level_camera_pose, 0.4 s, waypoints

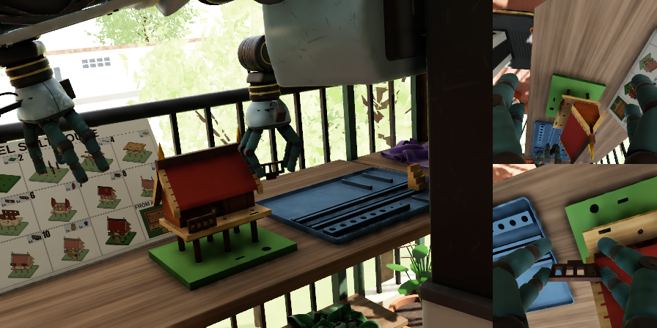R 29 226 925, 1 100 1, -96 1 -27, 46, tips 19 -31 131, 19 31 131, -19 34 131, -19 -34 131. L -289 141 717, 14 98 16, -73 0 68, 112, tips 19 66 131, 19 -66 131, -19 -66 131, -19 66 131. Base. Camera 398, -2 23 97, 99 11 0
R507557481501600501404501473046t500500500i500500500m500500500r500500500 L428535429514598516427500568112t500500500i500500500m500500500r500500500 B500500500

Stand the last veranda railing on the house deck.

R498569472500600501416500446046m500473494r500526493 L428535429514598516427500568111r500501500
